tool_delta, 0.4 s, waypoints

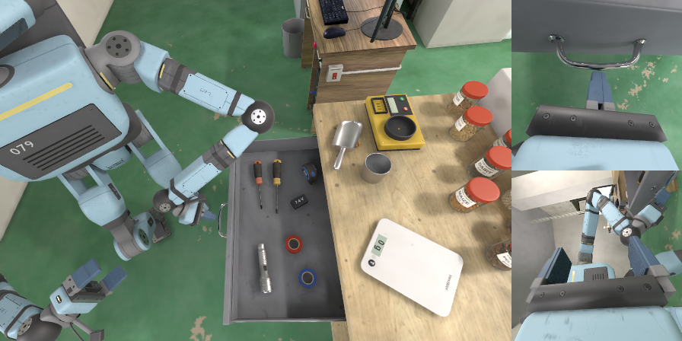R -423 611 72, 70 0 72, 0 100 0, 94. L -244 844 277, 70 71 -11, -15 0 -99, 0. Camera 1650, -8 88 48, 100 10 0

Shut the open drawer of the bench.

R500500500500500500501 L528495528502503499500
